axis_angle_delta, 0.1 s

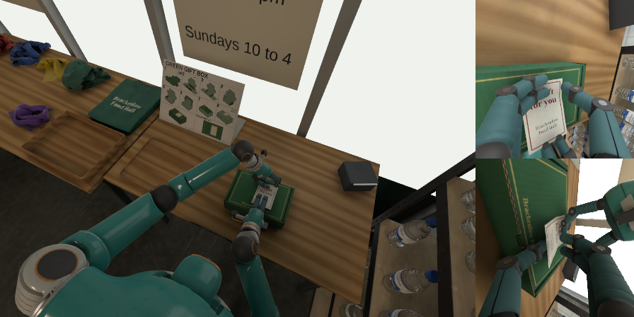R 475 -46 110, 85 8 -51, 51 5 86, 17, tips 0 -19 146, 12 16 147, -12 15 146. L 572 -52 100, 17 -48 -86, 1 -87 49, 18, tips 0 18 146, 12 -19 147, -12 -15 146. Base. Camera 128 -106 904, 51 23 -83, 44 -90 2

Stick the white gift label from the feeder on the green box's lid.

right position: -1.2 -0.1 0.1; rotation: 0.02 0.91 0.41 0.2; gripper: 1.5; thumb: 0.0 0.2 -0.2; index: 0.0 0.0 0.0; middle: 0.0 0.0 0.0
left position: 0.2 0.2 -0.8; rotation: 0.65 -0.51 0.57 0.3; gripper: 2.9; thumb: 0.0 0.0 0.0; index: 0.0 0.0 0.1; middle: 0.0 -2.1 0.5
base: 0.0 0.0 0.0
